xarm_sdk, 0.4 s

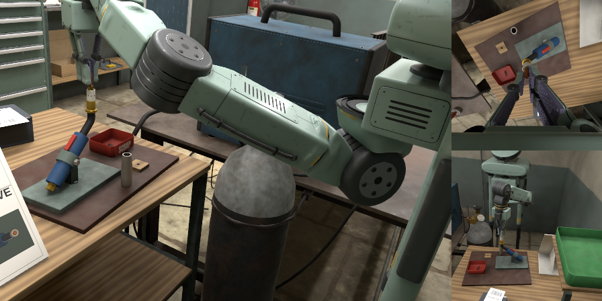R 792 97 253, 0 0 -100, 26 97 0, 9. Camera 126 675 502, 43 -80 -42, -84 -52 12
arm.set_servo_cartesian([791.9, 96.9, 252.8, -180.0, 0.2, 165.0])
arm.set_gripper_position(61)

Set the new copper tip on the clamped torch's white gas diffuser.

arm.set_servo_cartesian([790.8, 97.8, 252.7, -180.0, 0.2, 174.9])
arm.set_gripper_position(105)
